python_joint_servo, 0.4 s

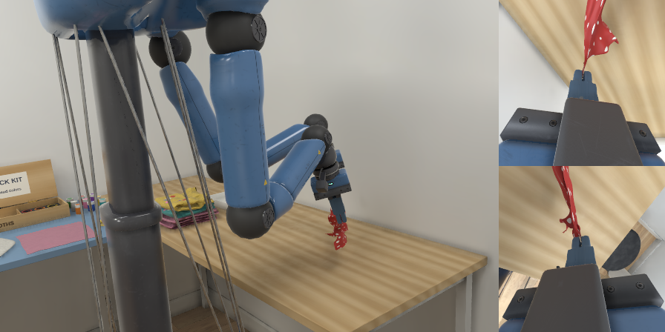R joints -28 -6 122 -10 -103 -31, 407 -84 970, 27 -5 -96, 79 -56 25, 2. L joints -8 13 99 1 -96 -116, 564 148 970, 28 -5 -96, -79 55 -26, 2. Torso joints 777. Base. Camera -304 -1041 1368, 42 88 -20, 89 -44 -7
right.servo_j([-0.490, -0.100, 2.132, -0.175, -1.805, -0.544])
right.gripper.move(0.002)
left.servo_j([-0.134, 0.230, 1.735, 0.012, -1.682, -2.026])
left.gripper.move(0.002)
torso.move(0.777)
base.move(0.000, 0.000, 0.000)

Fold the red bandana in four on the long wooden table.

right.servo_j([-0.496, -0.102, 2.132, -0.183, -1.808, -0.521])
right.gripper.move(0.001)
left.servo_j([-0.136, 0.241, 1.722, 0.017, -1.680, -2.042])
left.gripper.move(0.000)
